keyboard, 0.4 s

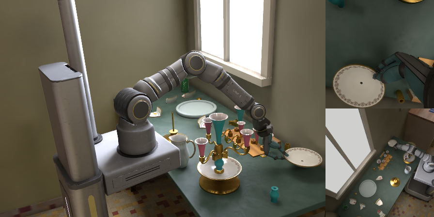R 427 700 1123, 86 46 -23, -45 89 12, 0, tips 13 34 104, 20 43 105, 5 44 105. Base. Camera 761, -3 38 92, 100 7 0

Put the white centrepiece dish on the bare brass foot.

> a25 r63 s22 e15
